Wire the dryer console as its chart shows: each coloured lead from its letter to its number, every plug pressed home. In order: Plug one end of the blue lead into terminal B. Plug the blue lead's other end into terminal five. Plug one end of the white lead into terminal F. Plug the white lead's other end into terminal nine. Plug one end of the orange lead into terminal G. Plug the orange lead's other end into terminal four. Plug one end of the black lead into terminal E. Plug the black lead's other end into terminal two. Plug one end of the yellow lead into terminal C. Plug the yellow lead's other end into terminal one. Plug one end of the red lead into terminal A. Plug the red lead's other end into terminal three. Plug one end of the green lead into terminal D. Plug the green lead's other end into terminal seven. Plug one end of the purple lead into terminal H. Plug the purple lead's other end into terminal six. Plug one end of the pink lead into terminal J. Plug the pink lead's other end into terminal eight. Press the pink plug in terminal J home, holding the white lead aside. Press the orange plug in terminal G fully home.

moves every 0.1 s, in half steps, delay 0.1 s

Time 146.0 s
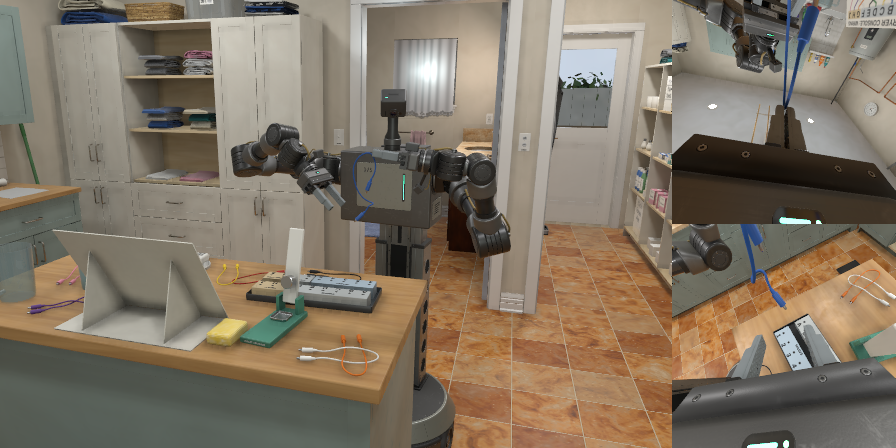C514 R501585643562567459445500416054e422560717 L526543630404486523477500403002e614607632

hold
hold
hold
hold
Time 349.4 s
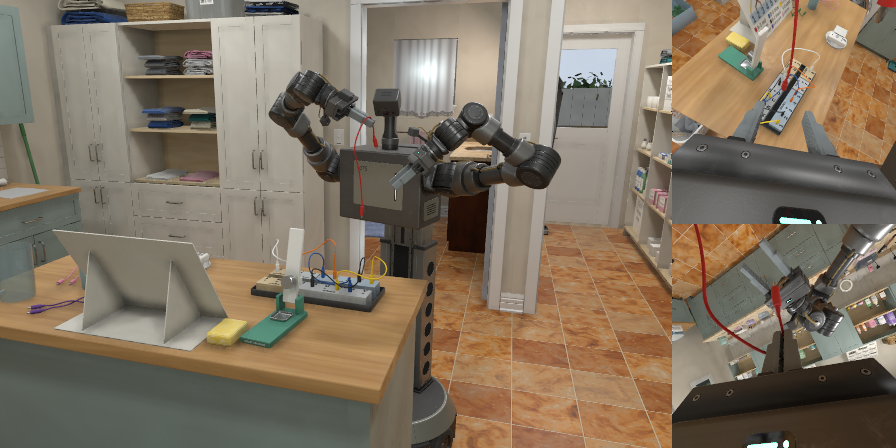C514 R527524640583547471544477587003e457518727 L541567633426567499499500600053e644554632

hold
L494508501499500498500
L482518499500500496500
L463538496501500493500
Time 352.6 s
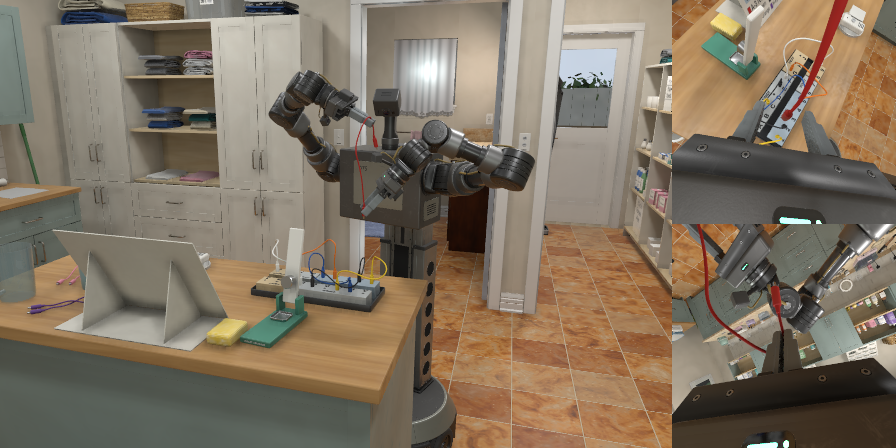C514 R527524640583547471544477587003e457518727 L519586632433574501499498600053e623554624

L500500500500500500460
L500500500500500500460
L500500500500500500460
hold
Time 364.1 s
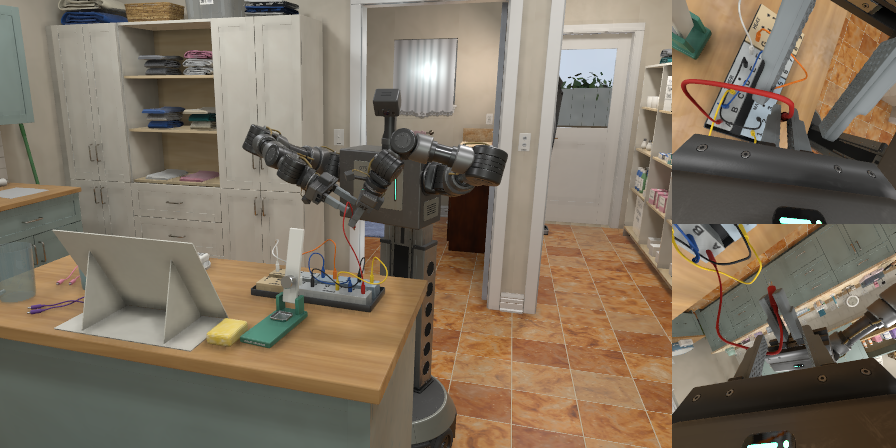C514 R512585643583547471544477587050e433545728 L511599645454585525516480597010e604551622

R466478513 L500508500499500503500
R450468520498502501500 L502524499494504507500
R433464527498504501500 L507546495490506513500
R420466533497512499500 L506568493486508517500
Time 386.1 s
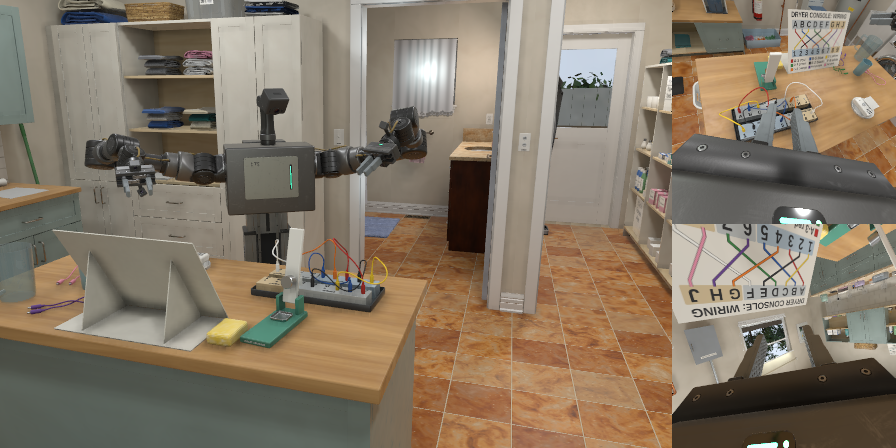C514 R354572634537534413592500539050e288557736 L517564665436553445435500576021e574551764

R503500501 B500500459
L503500501 B500500466
R504498500 B500500473
B500500482
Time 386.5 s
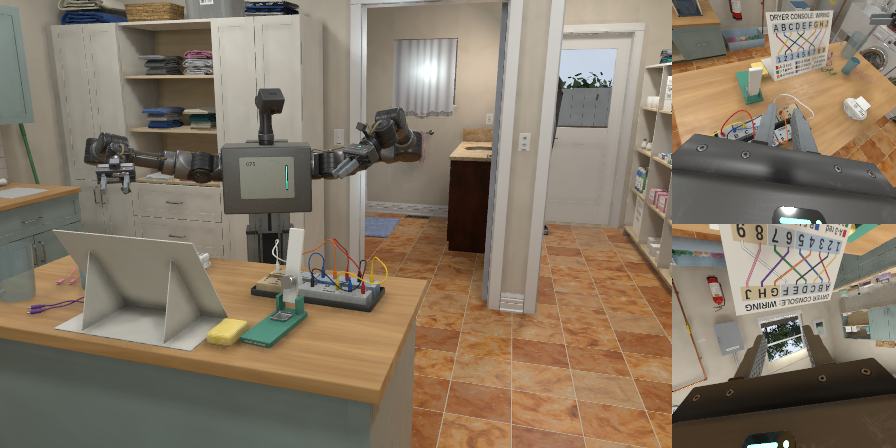C514 R334572644526534410596500528050e279557755 L499564656430553453444500583021e567551746

L503498501 B500500490
R504500498 L505500502
hold
hold
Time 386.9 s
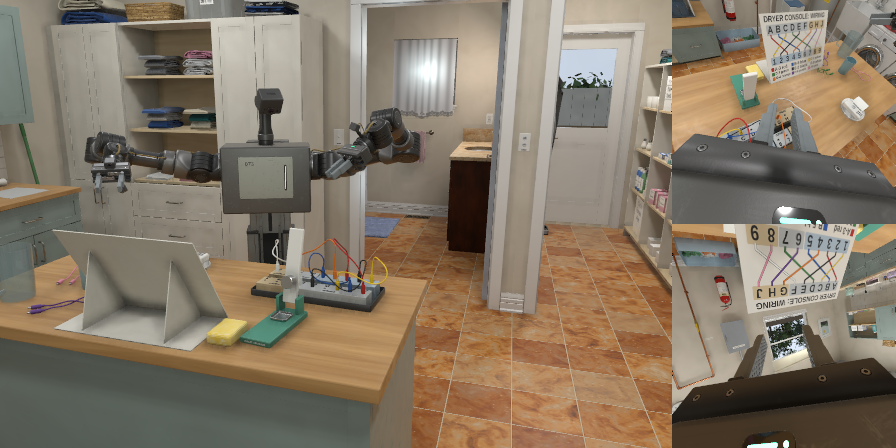C514 R330572646524534409597500525050e277557760 L495564654429553455446500584021e564551741

hold
hold
R501508502503502501500 L502506499500500500529
R503518503505504502500 L508514499500498500500
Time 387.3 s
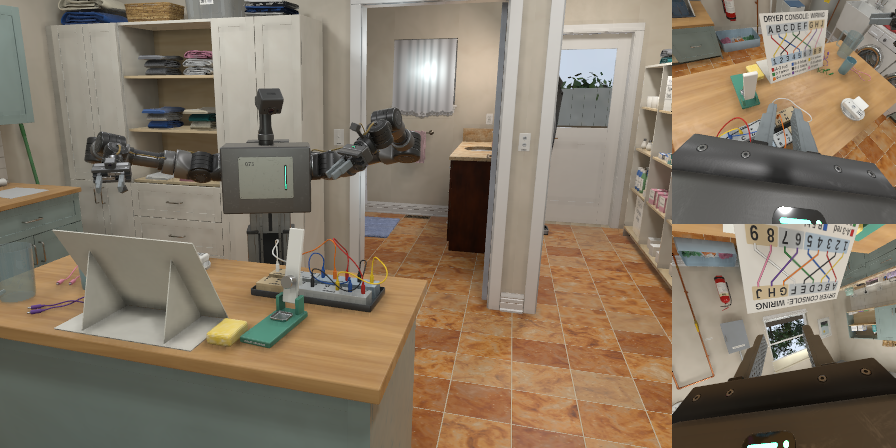C514 R330572646524534409597500525050e277557760 L495564654429553455446500584021e565551741

R511548504512508503500 L518524496
R516578506519512505500 L522532495500498500500
R520608511528518505500 L519528494500498500500
R521630513535522505500 L514520496500498500500
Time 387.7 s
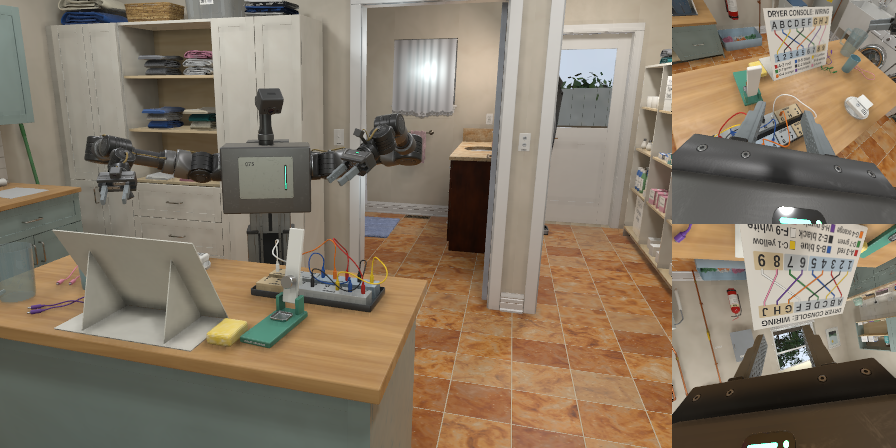C514 R332584647516544412598500518050e279555757 L499569653429553454445500584050e566554742

R524638516537522504500 L506510499
R524636516536522502500
R522632516533520501500
R519624514529518501500
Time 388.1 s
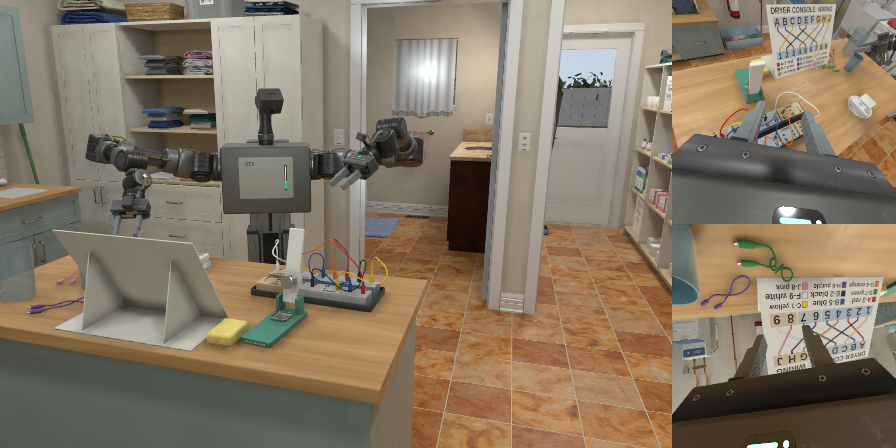C514 R337613650502566425600500502050e287552742 L500571653430553453445500583050e567556742

R512602508520512500500e530530448
R506576504509506500500e514538468
R502546504
R499522503500500500500
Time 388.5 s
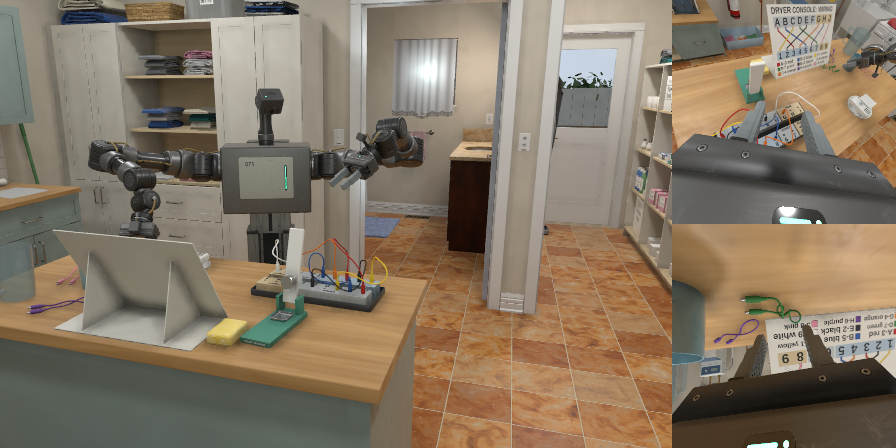C514 R339633652496574433600500495050e293558731 L500571653430553453445500583050e567556742

R499506503
hold
hold
hold
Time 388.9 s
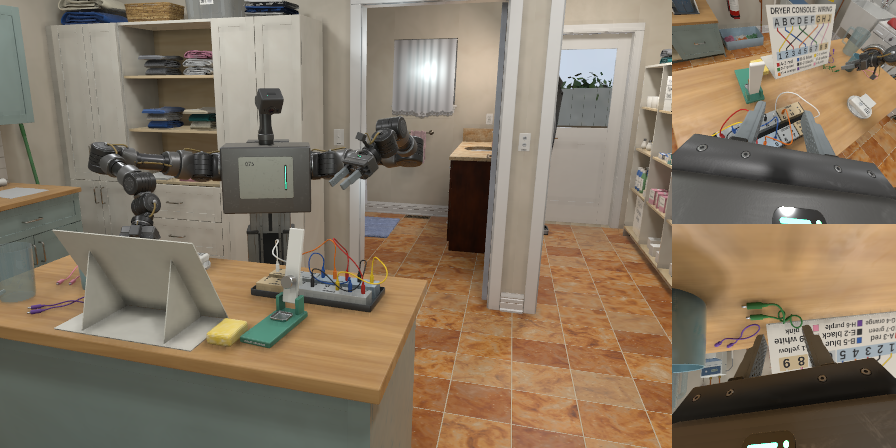C514 R339634652497574433600500495050e293559731 L500571653430553453445500583050e567556742

hold
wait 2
R498498501 L498500501
hold
hold
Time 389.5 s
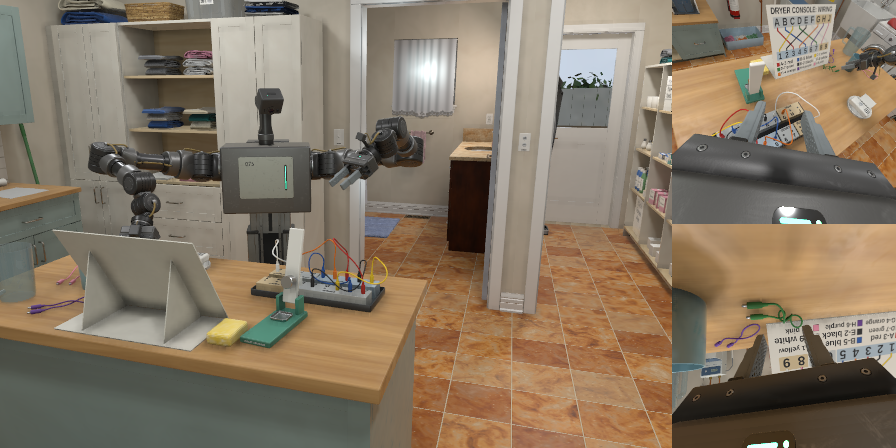C514 R339634652497574433600500495050e293559731 L500571653430553453445500583050e567556742

R500500500 L500498500
hold
R500504496500500500496
R500512489
R499524478502500499496
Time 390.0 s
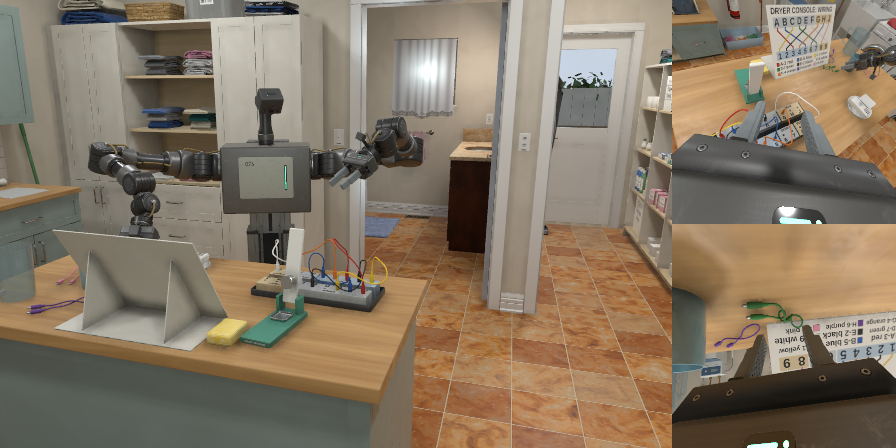C514 R339635652497574433600500495050e293560731 L500571653430553453445500583050e567556742

R499540463502500499496
R500552454500500500496
R501554456500500500496
R500546470500500500496
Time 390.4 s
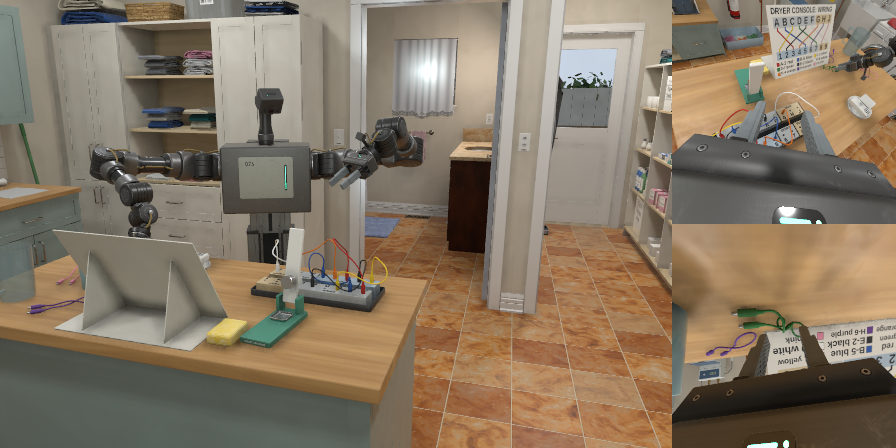C514 R339644644497575434600500495039e296564726 L500571653430553453445500583050e567556742

R501534487500500500496
R498524496498500501496
R500514500498500501496
R501508502500500500496
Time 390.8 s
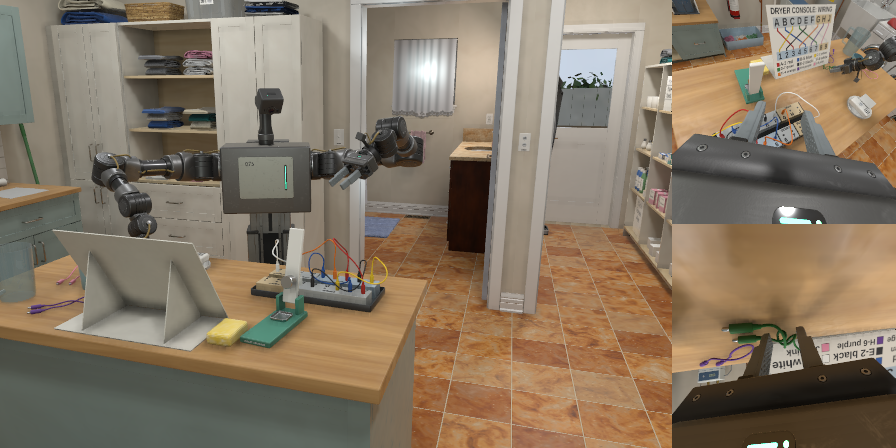C514 R339650641496575433600500495031e298569723 L500571653430553453445500583050e567556742

R502504499500500500496
R500500500500500500496
R500498500500500500497
hold
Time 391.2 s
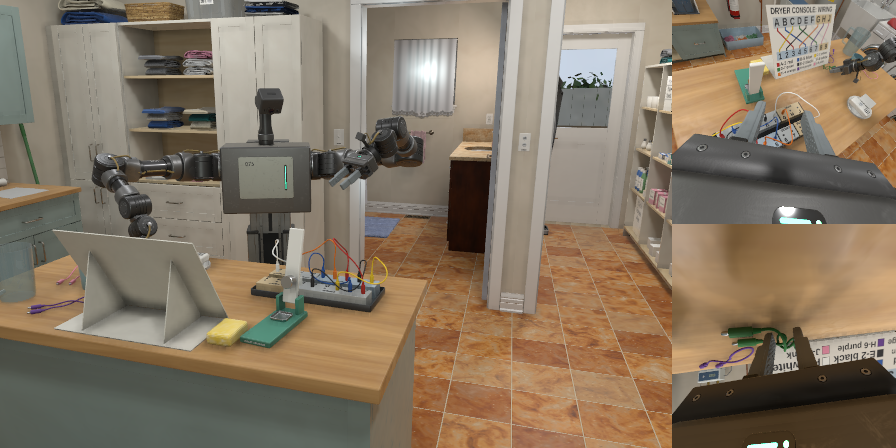C514 R339651641496575434600500495024e299569723 L500571653430553453445500583050e567556742

hold
R500500500500500500496
hold
R501500502500500500496
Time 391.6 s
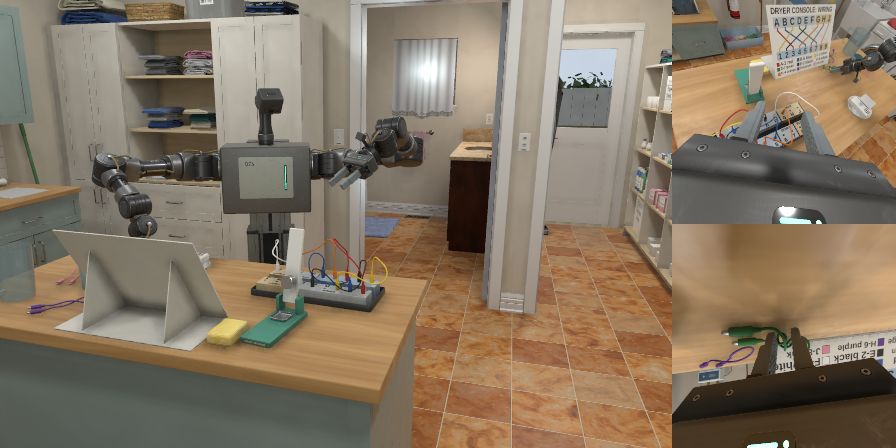C514 R339651641496575434600500495020e299569723 L500571653430553453445500583050e567556742

hold
R500500500500500500496
hold
R500500500500500500497
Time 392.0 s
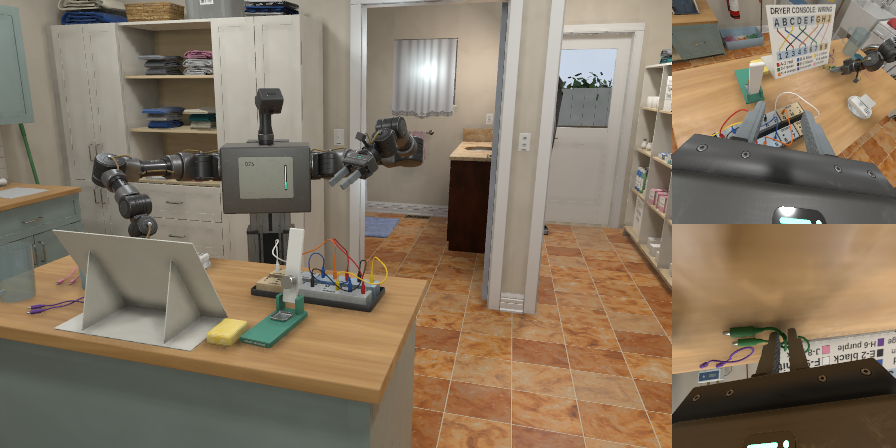C514 R339651641496575434600500495012e299569723 L500571653430553453445500583050e567556742

hold
R500500500500500500497
hold
R500500500500500500497
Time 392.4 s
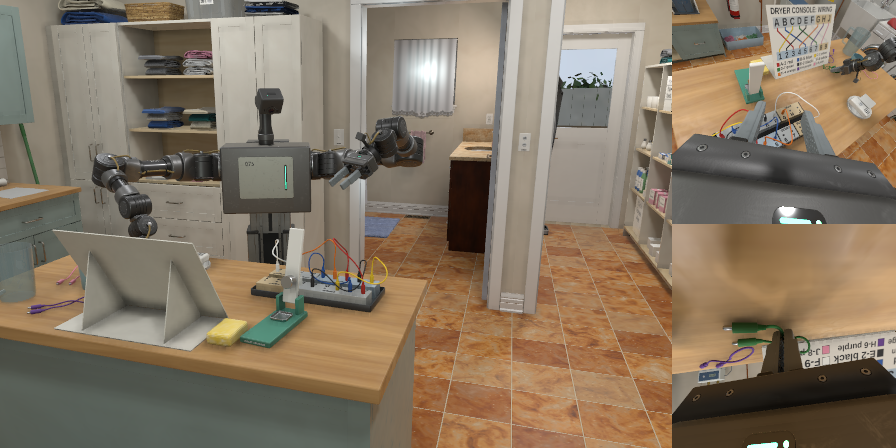C514 R339651641496575434600500495004e299569723 L500571653430553453445500583050e567556742

hold
hold
hold
R500492500
